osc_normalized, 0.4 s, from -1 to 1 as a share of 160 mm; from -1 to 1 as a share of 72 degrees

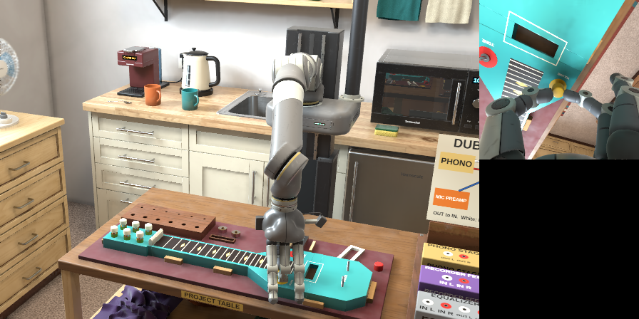R 794 151 63, 2 1 -100, 92 39 3, 16, tips 0 -22 158, 30 100 174, 0 17 160, -30 110 169. Base. Camera 1970 448 809, -88 -31 -35, -34 94 2

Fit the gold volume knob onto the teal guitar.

[-0.004, 0.002, -0.016, -0.029, -0.011, 0.000, 0.98, 0.000, 0.007, -0.005, 0.000, 0.046, -0.026, 0.000, -0.011, -0.004, 0.000, 0.023, -0.019, 0.000, 0.000, 0.000]
